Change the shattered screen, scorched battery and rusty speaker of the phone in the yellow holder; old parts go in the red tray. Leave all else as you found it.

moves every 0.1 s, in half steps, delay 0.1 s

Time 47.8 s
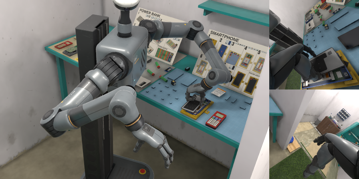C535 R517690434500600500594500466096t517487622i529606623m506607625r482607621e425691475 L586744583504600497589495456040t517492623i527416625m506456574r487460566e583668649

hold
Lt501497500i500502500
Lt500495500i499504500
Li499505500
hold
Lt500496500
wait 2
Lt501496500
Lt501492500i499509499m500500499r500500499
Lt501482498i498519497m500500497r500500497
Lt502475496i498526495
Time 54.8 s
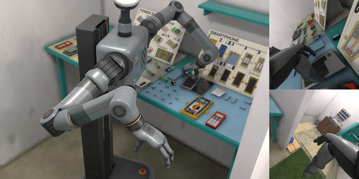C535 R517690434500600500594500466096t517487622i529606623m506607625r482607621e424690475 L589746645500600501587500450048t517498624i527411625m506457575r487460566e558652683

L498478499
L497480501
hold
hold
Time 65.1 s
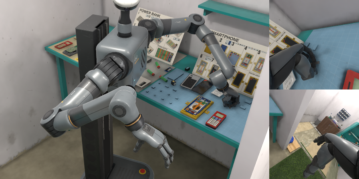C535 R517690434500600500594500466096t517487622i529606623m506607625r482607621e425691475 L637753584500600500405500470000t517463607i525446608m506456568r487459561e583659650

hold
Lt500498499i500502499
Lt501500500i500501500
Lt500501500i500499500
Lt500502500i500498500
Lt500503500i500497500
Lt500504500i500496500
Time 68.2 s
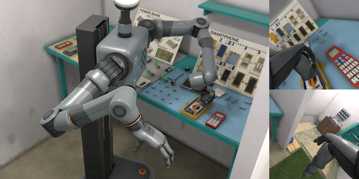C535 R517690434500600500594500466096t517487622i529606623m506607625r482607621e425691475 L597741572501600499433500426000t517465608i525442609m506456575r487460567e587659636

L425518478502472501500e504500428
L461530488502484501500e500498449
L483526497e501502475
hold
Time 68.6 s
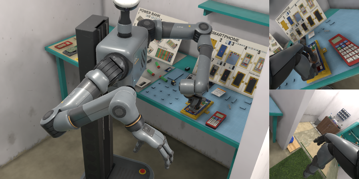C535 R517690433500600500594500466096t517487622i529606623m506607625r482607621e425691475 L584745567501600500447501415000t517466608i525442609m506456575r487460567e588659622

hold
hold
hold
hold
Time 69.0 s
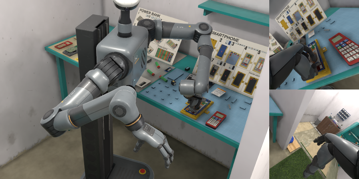C535 R517690434500600500594500466096t517487622i529606623m506607625r482607621e424691475 L584746568500600500447500415000t517466608i525442609m506456575r487460567e588659621

hold
hold
L495508501
L496514500
L496514500
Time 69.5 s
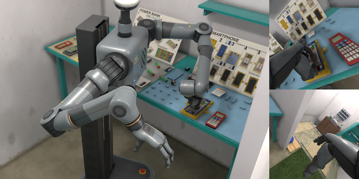C535 R517690434500600500594500466096t517487622i529606623m506607625r482607621e425691475 L584746568500600500447500415000t517466608i525442609m506456575r487460567e588660621

L497512501
L497510501
L497508501
hold
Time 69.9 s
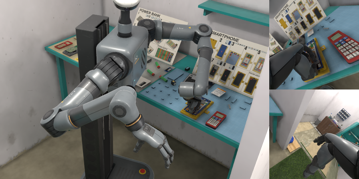C535 R517690434500600500594500466096t517487622i529606623m506607625r482607621e425691475 L584749568500600500447500415000t517466608i525442609m506456575r487460567e588661620

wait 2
Lt500495500i500505500
hold
Lt500495500i500505500
Lt500499499i500501499
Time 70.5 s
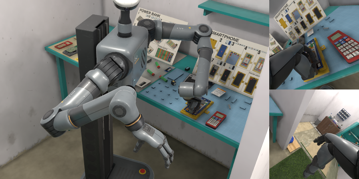C535 R517690434500600500594500466096t517487622i529606623m506607625r482607621e425691475 L584749567500600500447500415000t517464608i525445609m506456575r487460567e588661620

Lt501496497i500504497m500500498r500500498
Lm500500497r500500497
Li500504498m500500497r500500497
Lm500500497r500500497
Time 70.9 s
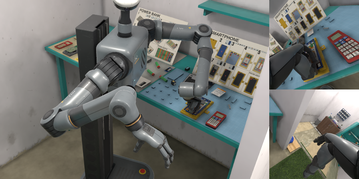C535 R517690434500600500594500466096t517487622i529606623m506607625r482607621e424691475 L584749568500600500447500415000t517464607i525445608m506456572r487460564e588661620

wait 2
L497500501m500500498r500499499
hold
L497498501
hold
L497496501
hold
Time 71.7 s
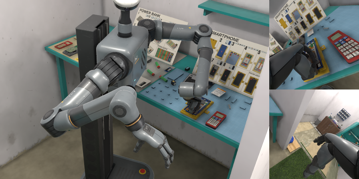C535 R517690434500600500594500466096t517487622i529606623m506607625r482607621e425691475 L584749568500600500447500415000t517464608i525445609m506456569r487459561e588661620

L497496501
hold
L497498501
hold
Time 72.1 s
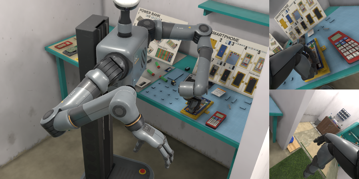C535 R517690434500600500594500466096t517487622i529606623m506607625r482607621e425691475 L584748568500600500447500415000t517463607i525446609m506456569r487459561e588661621

hold
hold
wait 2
L509482505500506500500
L524464510500514500500
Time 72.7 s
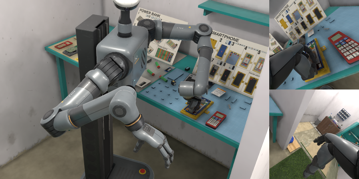C535 R517690434500600500594500466096t517487622i529606623m506607625r482607621e425691475 L584748568500600500446500416000t517463607i525446609m506456569r487459561e588661621

L557472522500532500500
L591492536500548500500
L612500543500558500500
L618502545500562500500
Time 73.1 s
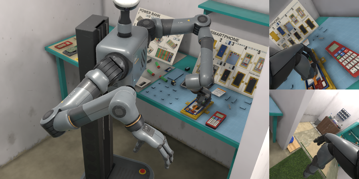C535 R517690434500600500594500466096t517487622i529606623m506607625r482607621e424691475 L599743573500600500426500433000t517463607i525446609m506456569r487459561e588652630

L607514543500558500500
L591526536500550500500
L556538524498532499500
L523544509
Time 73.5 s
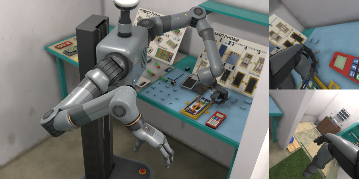C535 R517690434500600500594500466096t517487622i529606623m506607625r482607621e425691475 L622747582500600500405500469000t517463607i525446609m506456569r487459561e583648648

L502536501499502497500
L496520500
L496510500
L497506501
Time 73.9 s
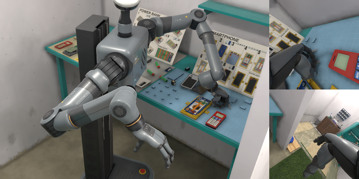C535 R517690434500600500594500466096t517487622i529606623m506607625r482607621e425691475 L622752582500600500405501470000t517463607i525446609m506456569r487459561e584651647

hold
hold
hold
Lt500498499i500502499
Lt501500500i500501500
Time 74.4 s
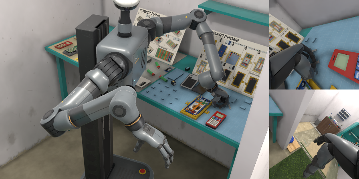C535 R517690434500600500594500466096t517487622i529606623m506607625r482607621e425691475 L622753582501600500405501470000t517463607i525446608m506456569r487459561e584651646

Lt500501500i500499500
Lt500502500i500498500
Lt500503500i500497500
Lt500504500i500496500
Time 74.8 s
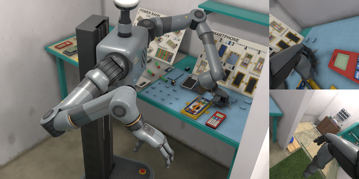C535 R517690434500600500594500466096t517487622i529606623m506607625r482607621e425691475 L622753582501600500405501470000t517465607i525445608m506456569r487459561e584651646

Li500495500m500500503r500501502
Lt500502500m500500504r500501504
Lm500500504
Lm500500503r500500503
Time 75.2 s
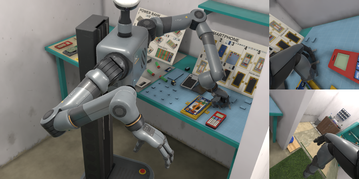C535 R517690434500600500594500466096t517487622i529606623m506607625r482607621e425691475 L622753582501600500405501470004t517468607i525440608m506456571r487460564e584651646

hold
L497496501
L497492501m500500501
L497486501
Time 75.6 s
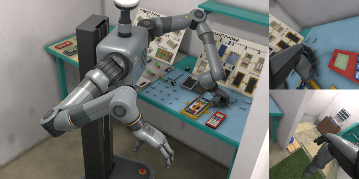C535 R517690434500600500594500466096t517487622i529606623m506607625r482607621e425691475 L622752582501600500405501470005t517469607i525439608m506456574r487460566e584651646

L497482501
L497474501
L497470501
L497468501
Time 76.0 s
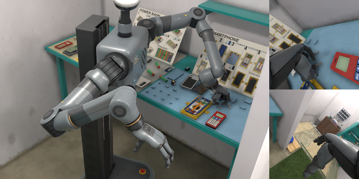C535 R517690434500600500594500466096t517487622i529606623m506607625r482607621e425691475 L622747582501600500405501470005t517469607i525439608m506456575r487460566e583649648

L496476500
hold
L497498501
hold
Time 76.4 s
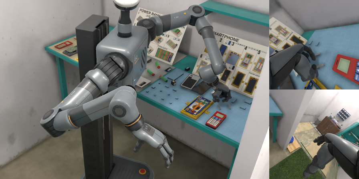C535 R517690434500600500594500466096t517487622i529606623m506607625r482607621e425691475 L622743582501600500405501470005t517469607i525439608m506456575r487460566e582646649

hold
Lt500501502i500498503
Lt500508509i501489511
Lt499522515i502473516
Lt500534513i503464511
Lt501531506i503470503
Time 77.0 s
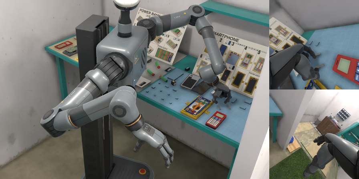C535 R517690434500600500594500466096t517487622i529606623m506607625r482607621e425691475 L622743582501600500405501470030t516484620i527418624m506456575r487460566e582646649

Lt501522499i502486499
Lt500511498i500494499
hold
hold
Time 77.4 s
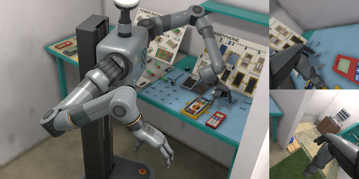C535 R517690434500600500594500466096t517487622i529606623m506607625r482607621e425691475 L622743582501600500405501470071t517513622i529395624m506456575r487460566e582646649

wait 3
L488488500500494500500t500495501i499509501
L473478498500486500500t500490501
L449482495500470500500t500490501i499507500
L422494493501456498500t500493501i500505500
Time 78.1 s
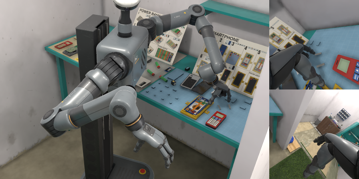C535 R517690434500600500594500466096t517487622i529606623m506607625r482607621e425691475 L620741582501600500406500465062t517507623i528403625m506456575r487460566e582645649

L412500492503448499500t500496501i500504501e521516442
L408502489502446501500t500491501i499509501m500500498r500500498
L412502492503448499500t500499500i500502500m500501500r500500501
L418504493503452499500t500498500i500502500m500501500r500500501
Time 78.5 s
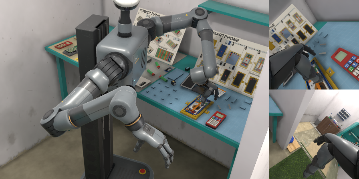C535 R517690434500600500594500466096t517487622i529606623m506607625r482607621e425691475 L601740580501600500428501431047t517497624i527411626m506456574r487460566e586649638

L438508495500464500500t500502500i500499500m500500501r500500501
L457512498500476500500t500503500i500497500
L478508498500488500500t500504500i501495500
hold
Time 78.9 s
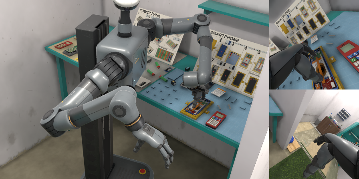C535 R517690434500600500594500466096t517487622i529606623m506607625r482607621e424691475 L590741579501600501445501416049t517499624i527410626m506457575r487460567e587653633

L497502501
hold
L497502501
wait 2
L497510501500498500500
L497518501
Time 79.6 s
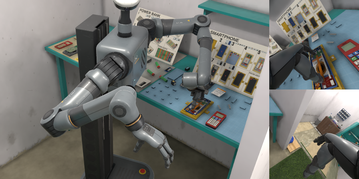C535 R517690434500600500594500466096t517487622i529606623m506607625r482607621e424691475 L589741579501600501447501415054t517502624i528406625m506456575r487460567e587653633

L497520501
L498514499
L498510499
L497506501
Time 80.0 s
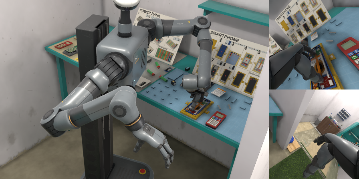C535 R517690434500600500594500466096t517487622i529606623m506607625r482607621e425691475 L589745578501600501447501415054t517502624i528406625m506456575r487460567e588656632

L497506501t500493501i499507501m500500498r500500498
Lt501486501i499514501m500500497r500500497
Lt501483501i499516501m500500497r500500497
Lm500500497r500500497
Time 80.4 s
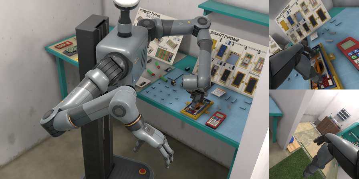C535 R517690434500600500594500466096t517487622i529606623m506607625r482607621e424691475 L589745578501600500447501415051t516500624i528408626m506456573r487460565e588656632

Lt501488501i499512501m500500497r500500497
Lt501490501i499511501m500500497r500500497
Lt501487501i499513500m500500497r500500497
Lt501476500i498524499m500500497r500500497
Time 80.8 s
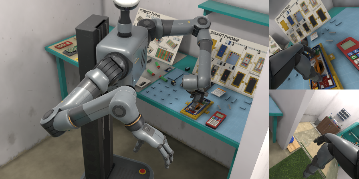C535 R517690434500600500594500466096t517487622i529606623m506607625r482607621e424691475 L589745578501600500447501415050t516498624i528409626m506456569r487460561e588656632

Lt502470499i498530498m500500497r500499498
Lm500500497r500499498
hold
Li498530497m500499498r500499499
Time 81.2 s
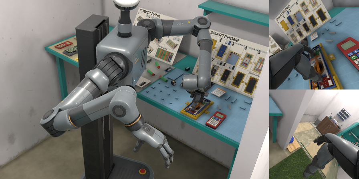C535 R517690434500600500594500466096t517487622i529606623m506607625r482607621e424691475 L589745578501600500448501415049t516498625i528409626m506456565r487459558e588656632

hold
L496504502
L496502502
L497500501
hold
L497498501
